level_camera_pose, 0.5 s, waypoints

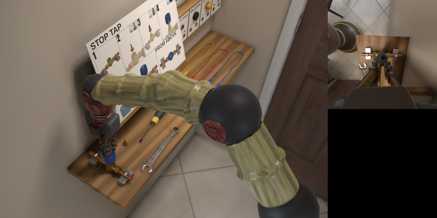R -156 922 658, 0 100 2, -87 -1 50, 7. Camera 1040, 2 74 67, 100 -3 0
R461730415500600502413499550007

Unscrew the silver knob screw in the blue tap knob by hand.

R461731414500600502412499548016
